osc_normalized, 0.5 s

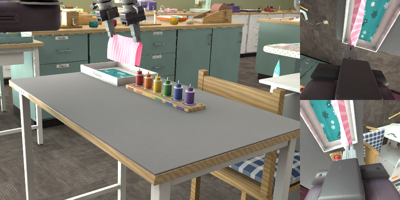R 591 82 181, 23 -1 -97, 97 -2 23, 2. L 592 294 179, 23 0 -97, -97 2 -23, 2. Base. Camera -353 -1255 378, 58 76 -28, 80 -60 3

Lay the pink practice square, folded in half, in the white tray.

[0.294, 0.004, -0.194, -0.002, -0.093, -0.001, 0.95, 0.292, -0.002, -0.198, -0.014, -0.100, -0.002, 1.00, 0.000, 0.000, 0.000]
